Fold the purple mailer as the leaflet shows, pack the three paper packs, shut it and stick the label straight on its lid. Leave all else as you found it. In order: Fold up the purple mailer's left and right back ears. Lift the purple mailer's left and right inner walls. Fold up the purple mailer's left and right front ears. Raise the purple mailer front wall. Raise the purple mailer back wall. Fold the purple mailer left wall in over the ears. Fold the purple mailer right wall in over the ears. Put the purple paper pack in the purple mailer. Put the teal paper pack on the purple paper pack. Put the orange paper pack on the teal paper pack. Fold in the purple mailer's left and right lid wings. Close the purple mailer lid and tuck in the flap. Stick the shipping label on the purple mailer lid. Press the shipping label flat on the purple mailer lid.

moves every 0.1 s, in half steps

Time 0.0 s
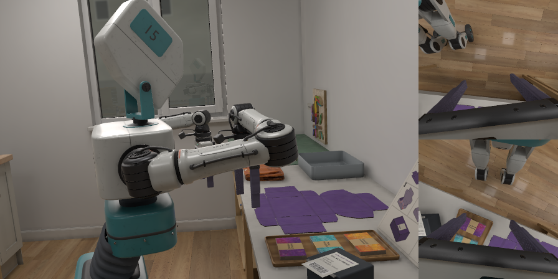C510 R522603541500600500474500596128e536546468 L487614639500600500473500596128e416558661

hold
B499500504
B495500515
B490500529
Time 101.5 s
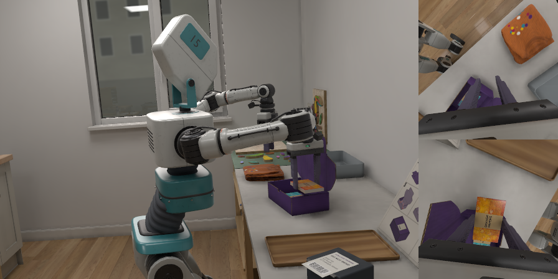C510 R582616610501600499403500477076e561547538 L560595687500600500552500585044e496538726

R480502604e506500590
R483514601502500500500e500502591
R485532593e496514588
R491562566e497532561
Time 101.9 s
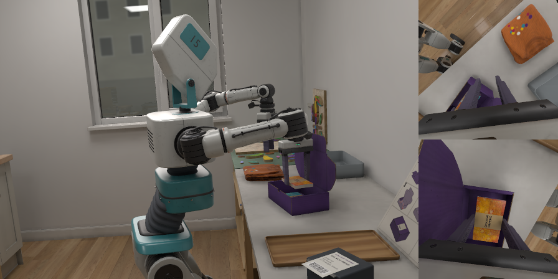C510 R578619632500600499403500476076e562548559 L560595687500600500552500585044e496538726

R499584535e499542535
R503570513
R501540502
R500518500
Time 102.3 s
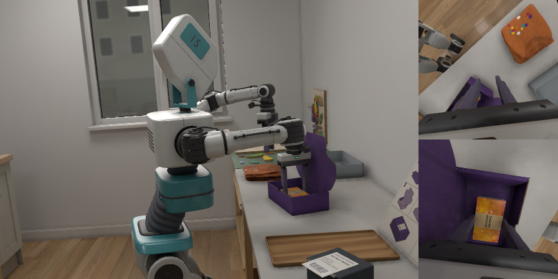C510 R578633637500600500403500476076e562555564 L560595687500600500552500585044e496538726

R500508498
hold
R500500500
hold
hold
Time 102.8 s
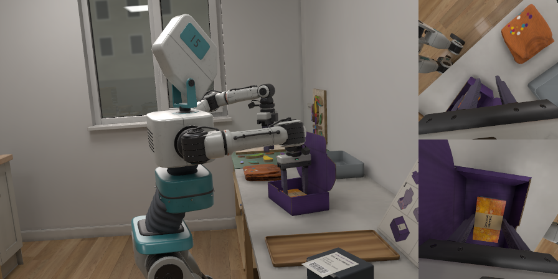C510 R578635637500600500403500476076e562556564 L560595687500600500552500585044e496538726

R500500500500500500513 L517490496495516497500
R500492500 L533478492488530491500
R500456500 L539476491486534488500
R501416496 L539476491486534488500
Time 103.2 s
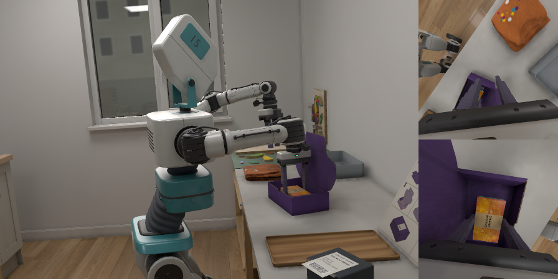C510 R578628637500600500403500477087e562554564 L567591686505599491569502573044e497539726

R500402475 L539478491484534490500
R502406453e500448452 L543484492484534490500
R511418433e498452435 L547490495486532488500
R516428421500500500489 L547494495486532488500
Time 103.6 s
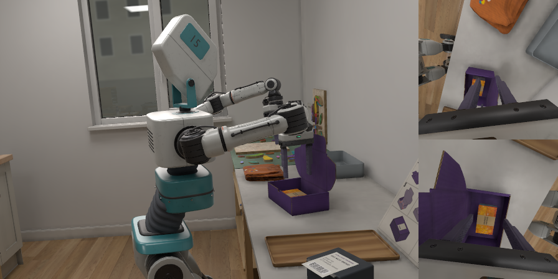C510 R579608625501600500403501477089e561544554 L576587685509597478585504553044e501541724

R519432416 L546502497486534488500
R524432415500500502470 L546506499486534488500
R526434416 L545510501486534488500
R532434423498500501463e486474451 L543510501486532488500
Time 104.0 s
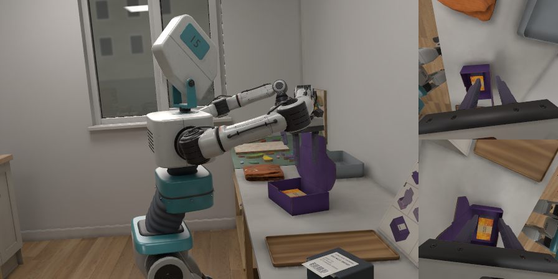C510 R585593607500600501403501476049e559539538 L586589684509593465596501529044e507545719

R556444450e492478490 L527506501492518492500
R583456482498500500500e500484531 L508502500
R596482510e505492563
R595504524 L500500502500500500500
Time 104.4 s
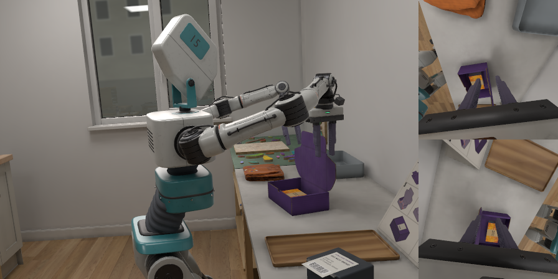C510 R602586604500600500403500476044e559535542 L588589684510592462597499524044e509546717

R562512518
hold
R504502501
hold
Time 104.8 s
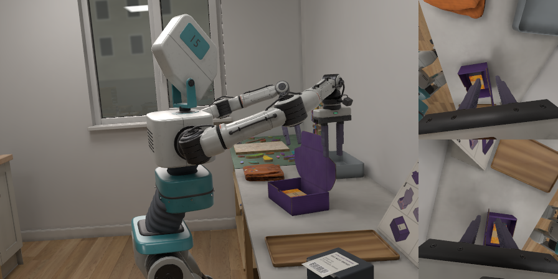C510 R608587605500600500403500476044e560536550 L588589684510592462597500523044e509546717

hold
hold
hold
R500524502 L502524490
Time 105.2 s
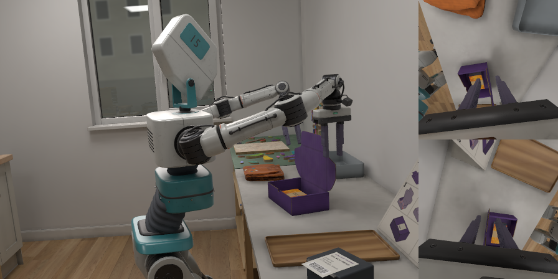C510 R608587605501600500403501476044e560536550 L588589684510592462597500524044e509546717

R500546502 L503548480e499516506
R500556500 L506560477
R500552500 L505552479
R500532500 L503532486
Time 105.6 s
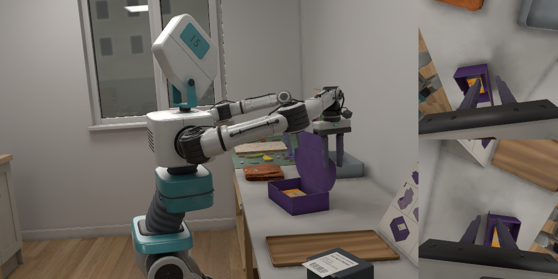C510 R607599606500600500403500476044e561541547 L589601679509592462597500523044e510551718

R500510500 L501510496
hold
R500498500500500500460 L500500500500500500460
R500500500500500500460 L500500500500500500460
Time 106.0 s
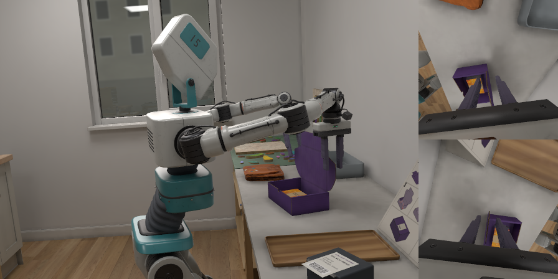C510 R608599606501600500403500476044e561542547 L589602679510592462597500524044e510552718

R500500500500500500460 L500500500500500500460
hold
R500500500500500500468 L500500500500500500473
hold
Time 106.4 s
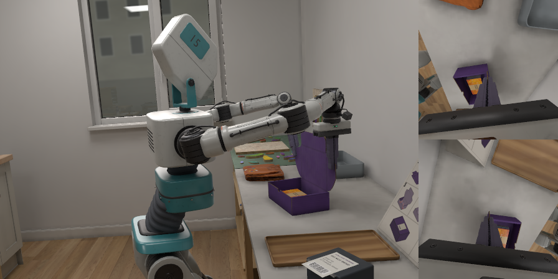C510 R607599605500600500403500476003e561542547 L589602679509592462597500523002e510552718

R500500500500502500500 L500500500500498500500
R494500499500514498500 L494500499500484498500
R488500497501528496500 L486500497501470496500
R484500498501534494500 L483500494501466494500
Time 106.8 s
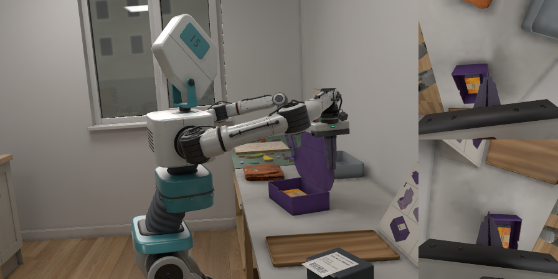C510 R606599605502600500401502487002e561542545 L588602679515592464594498535002e506552722

R484500498503536497500 L483500494501466496500
R484500500503536497500e496490483 L484500492501464496500e464490526
R484500500503536497500 L484502492501464496500e467488523
R481502501503536497500 L482502489499466496500e473490518
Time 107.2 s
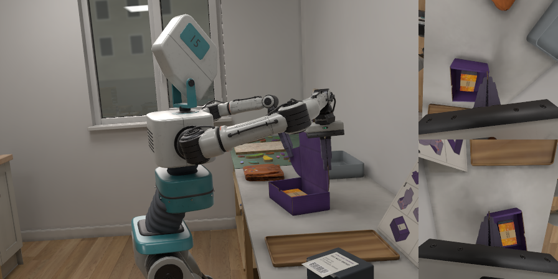C510 R602600605506600501402506517002e560540540 L584602677530591471579494561002e497551728

R483502502503536497500 L485502488499466498500
R483502502503536497500 L486502488499464498500
R484502504503536497500 L486502488499464498500
R484502506505536497500 L487502486499466496500
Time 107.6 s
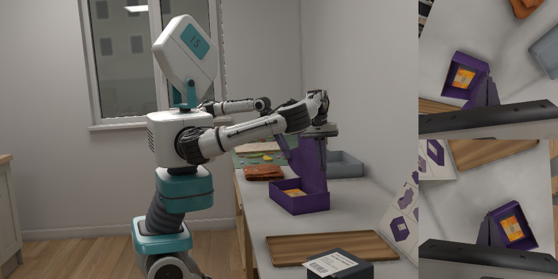C510 R599600605509600502409507540002e560540537 L581603675539589478562493578002e493549731

R484502506505536497500 L487502486499466496500
R484502506505536497500 L489502485497466497500
R486502507505536497500e497488497 L491502485497464497500
R486504507505534497500 L491504485497464497500
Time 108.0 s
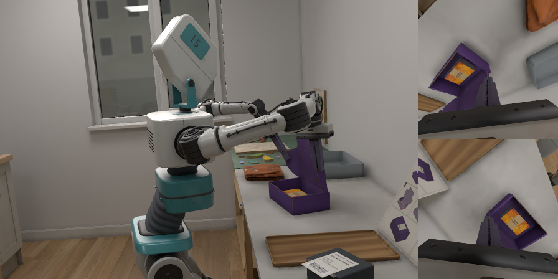C510 R595600607512599503425507566002e559539536 L578603671548587489536492593002e492548731

R486502507505534497500 L491502485497466495500
R487504509505536497500 L492504483497466495500
R489502510505536497500 L494504484497466497500e523486483
R489502510507534498500 L496504484495466497500
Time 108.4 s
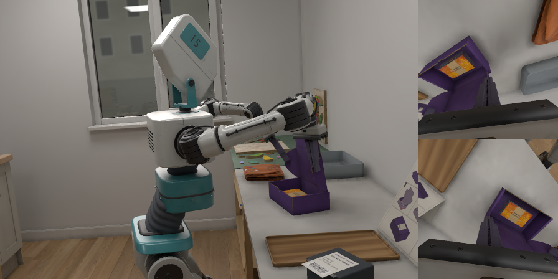C510 R592601609515599503445506584002e559538535 L577604668553585500510494599002e495546729

R489502510507534498500 L496504484495466495500
R489504510507536498500 L496504484495466495500
R491502512507536498500 L496504483495466497500
R493502511507534498500 L498504483495466497500
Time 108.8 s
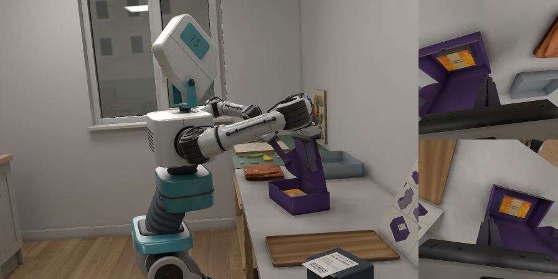C510 R590602611518598504470502595002e559537536 L576604665555583511483498599002e502545724

R491504510508532494500 L498504485496468493500
R486510505508520484500 L490512489500480484500e516498486
R480516497506506475500e490490475 L483518494504494476500e505508497
R477518494505500470500 L479520495507500473500e504520499
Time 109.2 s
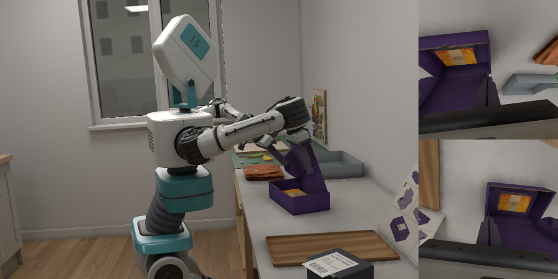C510 R587604612533594508481499598002e558536533 L574607663566573518472502596002e506546721

R479520495507500471500 L481522495507500473500e510524494
R483520496507502473500 L484520496506500475500
R484516496505502479500 L486518497505500481500
R492510498503500488500 L492510498502500490500
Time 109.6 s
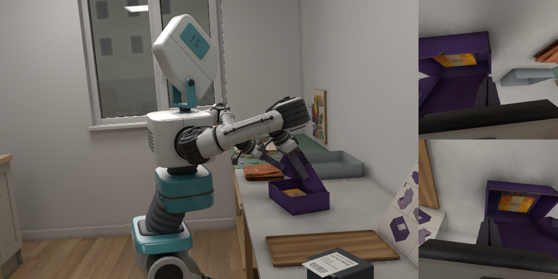C510 R583608611550586512481497598002e557536529 L571611662578559521472503596002e508552720

R498504500
hold
hold
R500500500500500500528
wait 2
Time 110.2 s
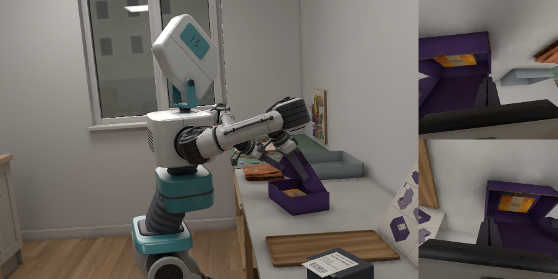C510 R583608611550586512480497598003e557537529 L571611662578559521472502596002e508552719

hold
hold
hold
R488480497
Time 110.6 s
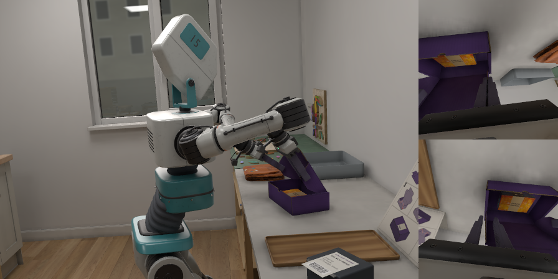C510 R583608611550586512480497598030e557536529 L571611662578559521472502596002e508552719

R469446492
R470434480498494500500
R492452465493482502500
R513470458490474506500
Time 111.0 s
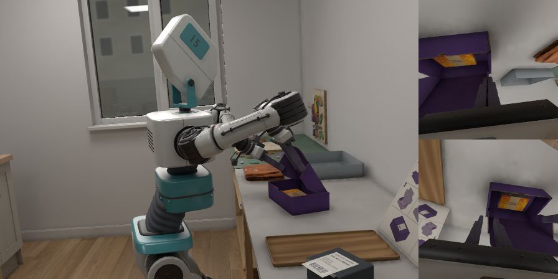C510 R578597607549586513474499597030e553532523 L571611662578559521472502596002e508552719

R518476463488468507500
R520474470488466507500e480500458
R525474475488468505500e483498469
R529474485488468505504
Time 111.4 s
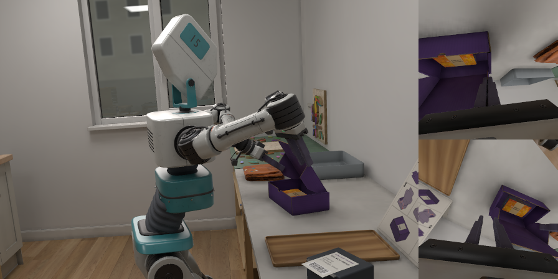C510 R583591599540590517452505587030e549533513 L571611662578559521472502596002e508552719

R532472496488466507500
R534472504488466507507
R534476511488466505500
R534476513488466505503
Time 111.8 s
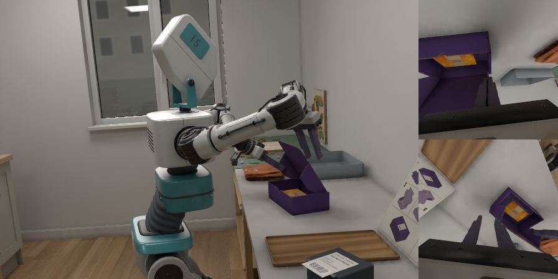C510 R589586599532593518433509574037e550533516 L571611662578559521472502596002e508552719

R534476513488466505500
R530476518488466505503
R527478525488466505500
R518484534489466503500e513486555
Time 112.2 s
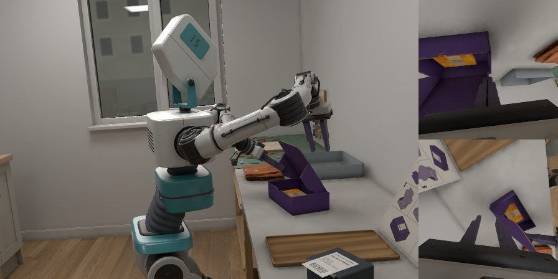C510 R597580604521596517414510550043e554531525 L570611662578559521472502596002e508552719

R507490539489466503500
R498494541490468506500
R494498542490468506500
R491502543488466505503
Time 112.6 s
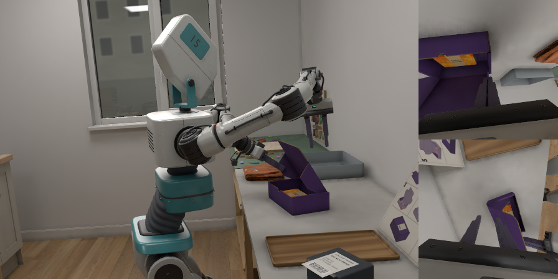C510 R597579613513598513404509526043e556530538 L570611662578559521472502596002e508552719

R487502542488466505500
R487500542488466505500
R489500543488466505500
R487502542490468506500
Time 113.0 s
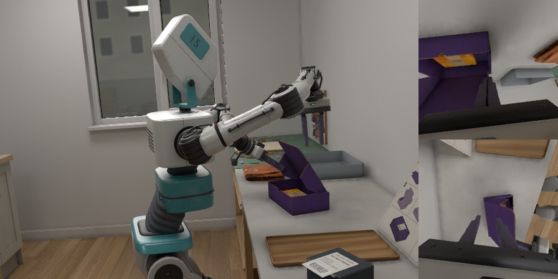C510 R594579622505600507400505499046e557530553 L570611662578559521472502596002e508552719

R486504540490468506500
R480508546491472504500e489498567
R469514558493480502500e486498564
R463514546496488501500
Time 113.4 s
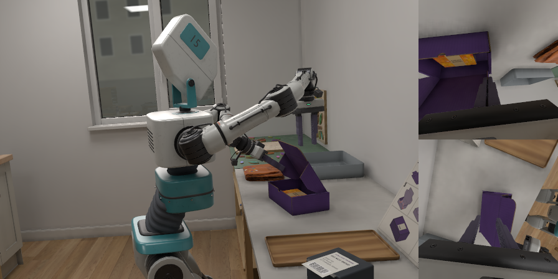C510 R589580633501600501402501478046e555530568 L570611662578559521472502596002e508552719

R466512518
R470512496
R473514491
R477518494
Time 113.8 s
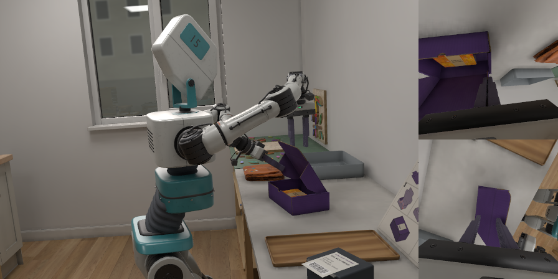C510 R583583635501600500403501476046e556530566 L570611662578559521472502596002e508552719

R479522495
R479526495
R481530495
R483530496500500500500
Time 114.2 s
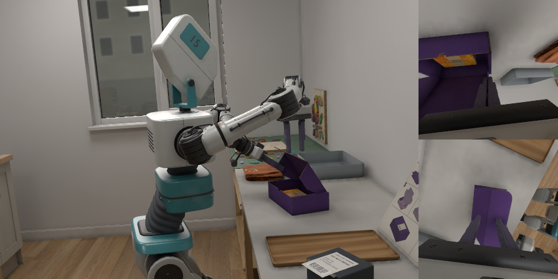C510 R579587634501600500403501477045e557532562 L570611662579558521472503596002e508553719

R486530497501498496500
R488526497501498496500
R492516498500500498500
R496508499
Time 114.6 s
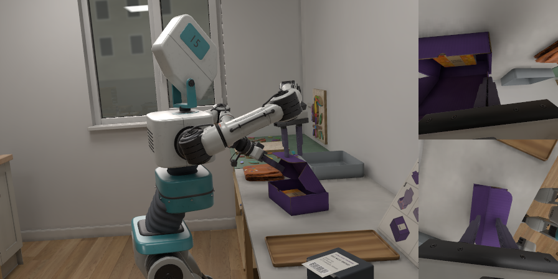C510 R577591633504600501403505477045e558533559 L570611661579558521473503596002e508553720

hold
hold
L501498502501498502524
hold
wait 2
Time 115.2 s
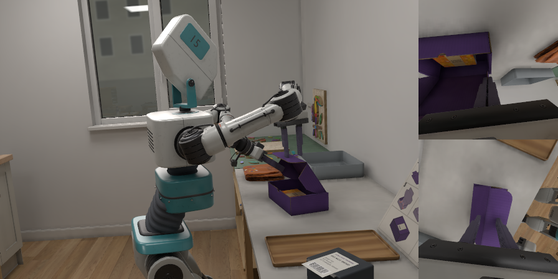C510 R577591633504600501403504477045e558533559 L570611661579558521472503596002e508553719

hold
hold
L483488494
L450464485
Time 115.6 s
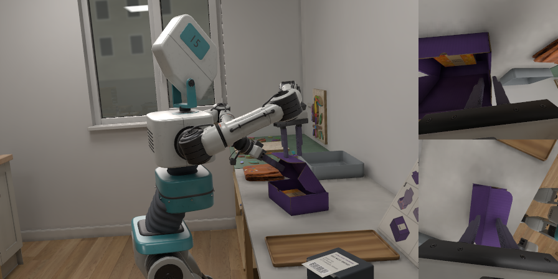C510 R576591633503600501403504476046e558533559 L567609661578559522472502596026e508552719

L445458507495502503500e468470527
Re498494500 L467476556489506510500
L495496585483508516500
L513506586476512521500
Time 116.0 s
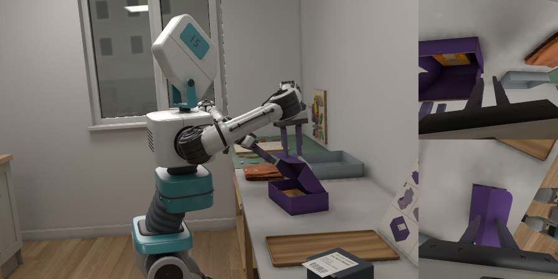C510 R576591633504600501403504476046e558532559 L562604671574565514475507597026e491548732

L537514565472514522494
L562520539472516522500
L578528520472516522487
L583530513472516520500
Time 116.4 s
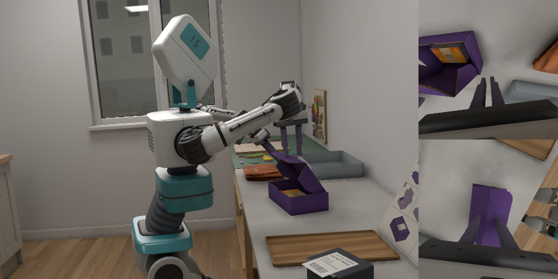C510 R576591633503600501403504476046e558532559 L576610681561579488484527595013e477551738

L584530509474514520494
L583532507474514522500
L576536493472516522495
L565540471472516520500
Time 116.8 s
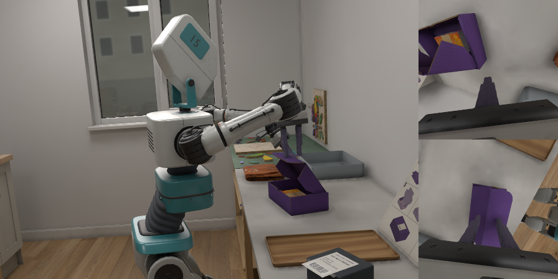C510 R576591633503600501403504476046e558532559 L593616681545582465488544589000e491555733

L553546447474516520500
L538548431474516522500e577536439
L530546423477512519500
L527542418482508514500
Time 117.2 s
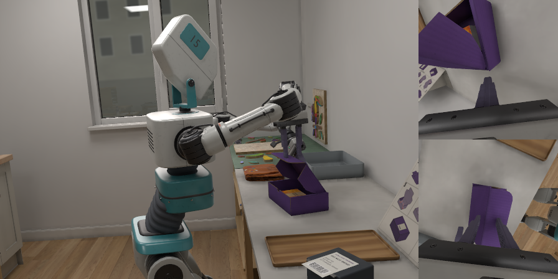C510 R576591633503600501403503476046e558533559 L602626666528579446490558580000e508564720

L523538411490506508500
L517532401
L506520419
L492510459
